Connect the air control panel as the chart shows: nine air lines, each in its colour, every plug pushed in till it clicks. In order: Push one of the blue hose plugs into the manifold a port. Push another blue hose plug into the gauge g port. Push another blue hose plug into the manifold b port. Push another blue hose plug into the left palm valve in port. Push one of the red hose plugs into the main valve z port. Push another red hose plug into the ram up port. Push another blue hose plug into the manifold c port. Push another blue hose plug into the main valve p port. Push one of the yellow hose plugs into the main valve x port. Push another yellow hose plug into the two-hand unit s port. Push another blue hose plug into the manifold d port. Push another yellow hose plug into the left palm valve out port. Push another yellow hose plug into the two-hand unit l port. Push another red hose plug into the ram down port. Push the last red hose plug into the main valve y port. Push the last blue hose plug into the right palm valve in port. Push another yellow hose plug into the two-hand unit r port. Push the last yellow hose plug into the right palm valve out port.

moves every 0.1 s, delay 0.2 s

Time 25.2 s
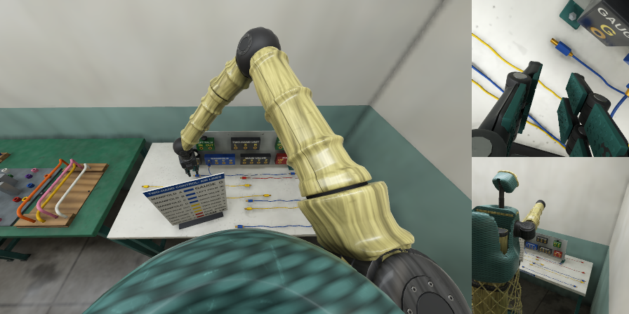C549 R433689383495599512590500543030e513539369 E484549

R466506489499483500500
R466506489499483500500
R467507490499482499500
R467507490499482499500
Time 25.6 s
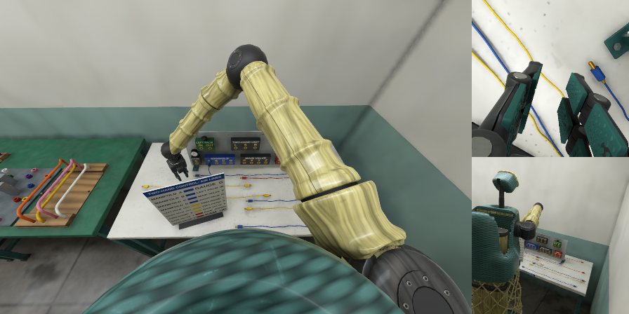C549 R418691378493599509576500565030e507548370 E484549

R466506489499482500500e482521497
R467506489500483500500e480519495
R467506489500483500500e479520494
R467506490499482500500
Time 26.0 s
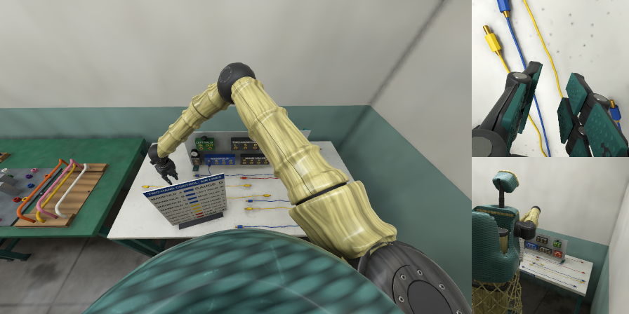C549 R403695373492600505555500584030e499559368 E484549

R468508490500482499500
R469508491500483499500
R472508491500485500500
R478509493500488500500
